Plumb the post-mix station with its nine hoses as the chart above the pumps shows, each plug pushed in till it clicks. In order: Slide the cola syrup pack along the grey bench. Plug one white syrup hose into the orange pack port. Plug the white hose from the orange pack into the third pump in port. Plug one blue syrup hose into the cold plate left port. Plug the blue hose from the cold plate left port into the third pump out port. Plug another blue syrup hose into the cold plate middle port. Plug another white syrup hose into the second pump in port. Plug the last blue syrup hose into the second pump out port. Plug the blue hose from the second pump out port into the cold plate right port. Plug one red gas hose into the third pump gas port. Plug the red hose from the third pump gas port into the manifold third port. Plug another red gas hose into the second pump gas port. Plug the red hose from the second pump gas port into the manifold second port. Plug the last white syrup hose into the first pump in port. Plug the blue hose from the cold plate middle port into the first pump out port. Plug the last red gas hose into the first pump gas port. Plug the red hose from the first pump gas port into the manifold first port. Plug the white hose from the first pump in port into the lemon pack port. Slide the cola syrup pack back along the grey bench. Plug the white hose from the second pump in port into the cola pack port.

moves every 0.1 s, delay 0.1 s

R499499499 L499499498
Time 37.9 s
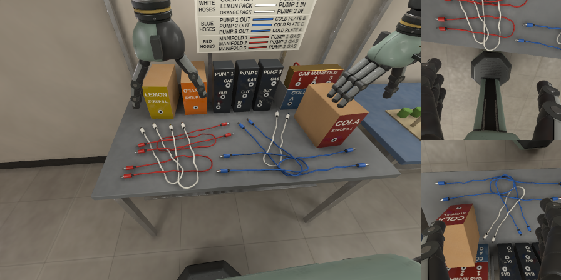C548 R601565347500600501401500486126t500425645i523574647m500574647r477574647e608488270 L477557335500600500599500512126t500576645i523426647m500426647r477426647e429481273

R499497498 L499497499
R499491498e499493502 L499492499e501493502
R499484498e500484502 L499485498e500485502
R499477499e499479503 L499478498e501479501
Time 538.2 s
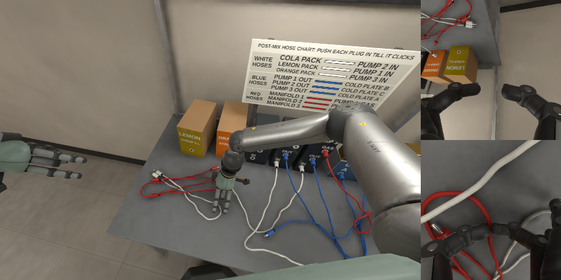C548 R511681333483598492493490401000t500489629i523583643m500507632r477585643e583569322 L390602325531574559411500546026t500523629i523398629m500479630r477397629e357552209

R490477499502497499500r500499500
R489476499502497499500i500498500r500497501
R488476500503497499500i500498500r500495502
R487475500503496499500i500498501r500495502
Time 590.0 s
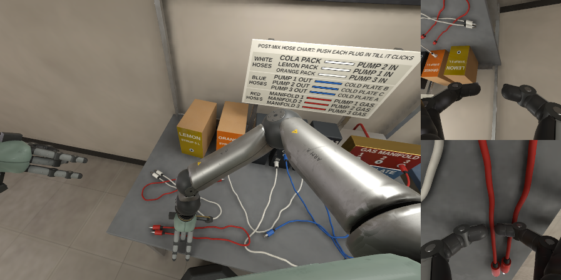C548 R474685298483598495500495400007t500487628i523602629m500512630r477603629e546575324 L391602325531574559411500546026t500523629i523398629m500479630r477397629e357552209

Rt500502501
Rt500503501m500496500
Rm500496500
Rt500503501m500495500
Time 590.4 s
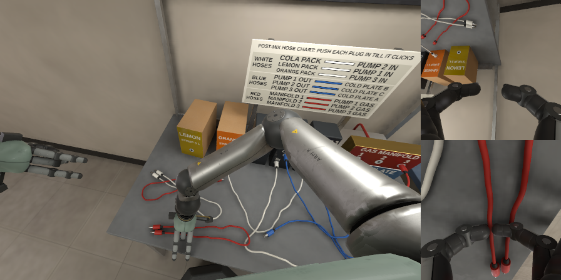C548 R474685298483598495500495400002t500490628i523603629m500509630r477603629e546575324 L391602325531574559411500546026t500523629i523398629m500479630r477397629e357552209

R502504499t500503501m500501500
Rt500499500i500499501m500498499r500499501
Rt500502499i500495504m500494497r500496503
Ri500494505r500494505
Ri500494505r500494505
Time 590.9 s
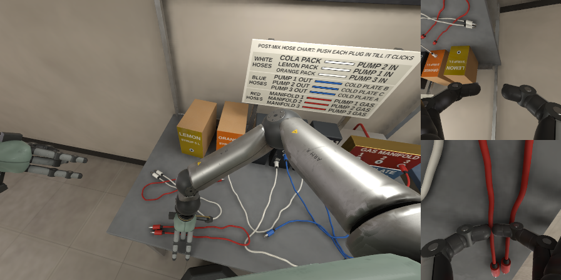C548 R474685298483598495500495400001t500491627i523600631m500509630r477600631e546575324 L391602325531574559411500546026t500523629i523398629m500479630r477397629e357552209

Ri500494505r500494505
Ri500494505r500494505
R502503499t500504499i500493505m500491496r500493505
R502500499t500510495i500496503m500482489r500497502
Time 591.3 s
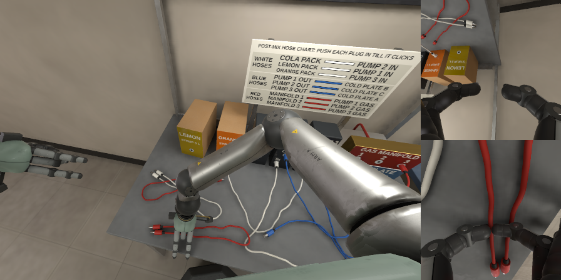C548 R474685297483598495500495400000t500490628i523596635m500508630r477594636e546575324 L391602325531574559411500546026t500523629i523398629m500479630r477397629e357552209

R502497499t500516489i500497502m500473479
R502494500t500519485i500494504m500470473r500497502
R502491500t500520485i500493505r500495503
Rt500520484i500493504m500470472r500494504
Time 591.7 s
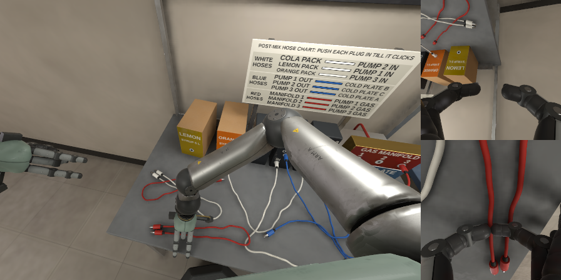C548 R475683297483598495500495400000t500491628i523592637m500507630r477590639e546574324 L391602325531574559411500546026t500523629i523398629m500479630r477397629e357552209

R501497499t500519486i500494504m500471475r500495503
Rt500516488i500494503m500474480r500495503
Rt500513491i500493504m500479485r500495503
Rt500510493m500483488
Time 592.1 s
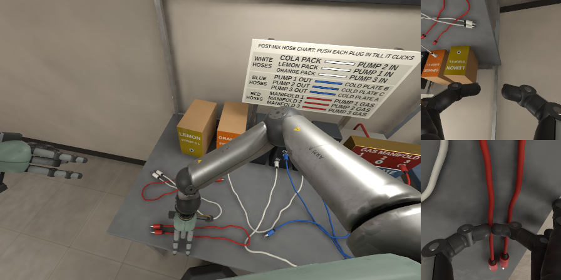C548 R474682297483598495500495400000t500491629i523585642m500507631r477584643e546573324 L391602325531574559411500546026t500523629i523398629m500479630r477397629e357552209

Rm500483488r500499500
Rt500511493m500482488r500501499
R501500501500500500500i500497501m500481487
R501499504498501500500t500512492i500498501m500480486r500499500
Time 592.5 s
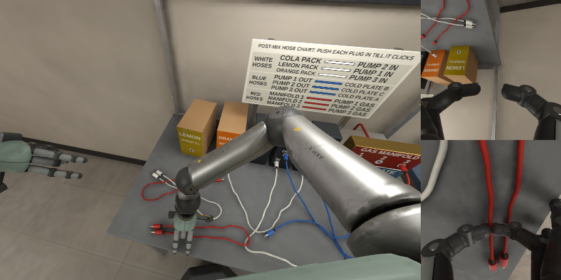C548 R474682297483598495500495400000t500491629i523584643m500508631r477582644e546573324 L391602325531574559411500546026t500523629i523398629m500479630r477397629e357552209

R501498509496503500500i500498501m500480485
R501500513494505500500t500513491i500497501m500479485r500498501
R502502515493506501500t500511493m500483488r500497501
R502504514493506501500
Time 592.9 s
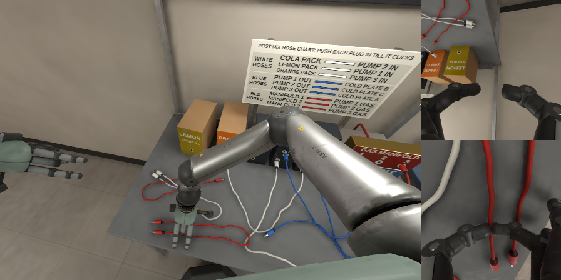C548 R475682302483598489495488401000t500491629i523580644m500507632r477580644e549573324 L391602325531574559411500546026t500523629i523398629m500479630r477397629e357552209

R502505511495504501500i500498501
R502503506
hold
hold
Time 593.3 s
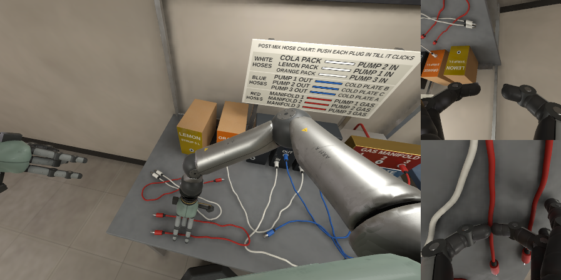C548 R475684306481597484490482402000t500491629i523578645m500508632r477578645e552575324 L391602325531574559411500546026t500523629i523398629m500479630r477397629e357552209

hold
hold
Rt500506495i500506497m500489491r500507497
Rt500497498i500514492m500500496r500516491
Rt500491500i500518490m500508499
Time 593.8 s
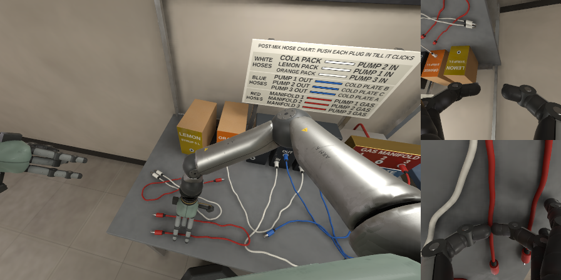C548 R475684306481597484490482402000t500491629i523579645m500508632r477579645e552575324 L391602325531574559411500546026t500523629i523398629m500479630r477397629e357552209

Rt500490500i500519487m500510499r500515490
Rt500492501m500509501r500512491
Ri500507494r500510493
Rt500499500i500503497
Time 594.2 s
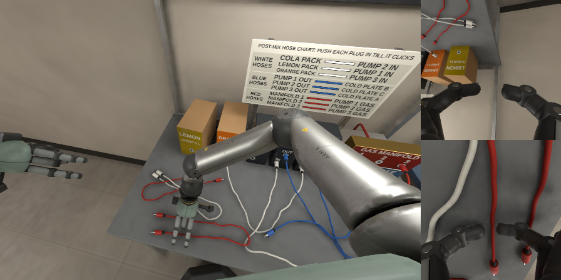C548 R475684306481597484490482402016t500482629i523599632m500516630r477597634e552575324 L391602325531574559411500546026t500523629i523398629m500479630r477397629e357552209

hold
hold
hold
R494500500501500501500m500499500
